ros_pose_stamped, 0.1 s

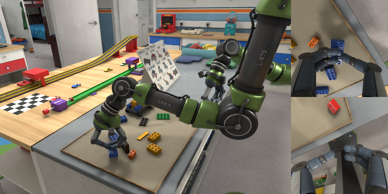R 302 2 118, 0 0 -100, -14 -99 0, 21, tips 0 -19 130, 12 18 131, -12 18 131. L 473 434 54, 0 0 -100, 56 83 0, 3, tips 0 11 130, 12 -9 131, -12 -9 131. Base. Camera -46 802 533, 62 -67 -41, -74 -67 -3
right_pose: {position: {x: 0.3024, y: 0.0022, z: 0.1185}, orientation: {x: 0.997, y: -0.071, z: 0.000, w: 0.002}}
right_gripper: {position: 0.0206}
right_thumb: {thumb_x: 0.0000, thumb_y: -0.0193, thumb_z: 0.1295}
right_index: {index_x: 0.0115, index_y: 0.0184, index_z: 0.1305}
right_middle: {middle_x: -0.0115, middle_y: 0.0184, middle_z: 0.1305}
left_pose: {position: {x: 0.4732, y: 0.4337, z: 0.0540}, orientation: {x: 0.291, y: 0.957, z: -0.001, w: 0.001}}
left_gripper: {position: 0.0032}
left_thumb: {thumb_x: 0.0000, thumb_y: 0.0108, thumb_z: 0.1299}
left_index: {index_x: 0.0115, index_y: -0.0095, index_z: 0.1308}
left_middle: {middle_x: -0.0115, middle_y: -0.0094, middle_z: 0.1309}
base: {forward: 0.0000, left: 0.0000, turn_left: 0.000}

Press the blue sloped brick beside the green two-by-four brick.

right_pose: {position: {x: 0.3023, y: 0.0020, z: 0.1185}, orientation: {x: 0.997, y: -0.071, z: 0.000, w: 0.002}}
right_gripper: {position: 0.0209}
right_thumb: {thumb_x: 0.0000, thumb_y: -0.0195, thumb_z: 0.1296}
right_index: {index_x: 0.0115, index_y: 0.0190, index_z: 0.1310}
right_middle: {middle_x: -0.0115, middle_y: 0.0181, middle_z: 0.1310}
left_pose: {position: {x: 0.4905, y: 0.3974, z: 0.0945}, orientation: {x: 0.268, y: 0.964, z: -0.001, w: 0.000}}
left_gripper: {position: 0.0000}
left_thumb: {thumb_x: 0.0000, thumb_y: 0.0063, thumb_z: 0.1276}
left_index: {index_x: 0.0115, index_y: -0.0079, index_z: 0.1299}
left_middle: {middle_x: -0.0115, middle_y: -0.0066, middle_z: 0.1292}
base: {forward: 0.0000, left: -0.0001, turn_left: 0.000}
